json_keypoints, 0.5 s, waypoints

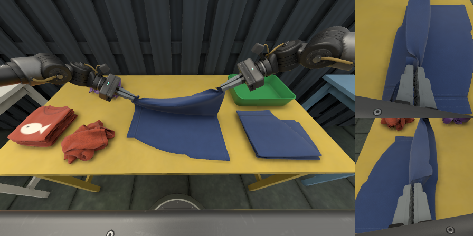R 555 -193 1027, -1 82 -57, 97 14 19, 3. L 586 215 947, 0 -82 -57, -97 13 -18, 4. Base. Camera 152 0 1320, 63 0 -77, 0 -100 0
{"right": {"points": [555.7, -291.1, 1095.3, 543.2, -194.4, 1024.4, 565.9, -191.1, 1028.8]}, "left": {"points": [585.3, 314.1, 1015.3, 573.9, 216.9, 944.8, 597.3, 213.9, 949.2]}, "base": [0.0, 0.0, 0.000]}

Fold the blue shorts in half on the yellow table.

{"right": {"points": [488.3, -291.5, 1056.1, 472.4, -196.2, 984.3, 490.7, -190.8, 990.3]}, "left": {"points": [551.6, 314.0, 992.1, 537.4, 218.0, 920.7, 555.7, 212.9, 926.8]}, "base": [-0.3, 0.0, 0.000]}
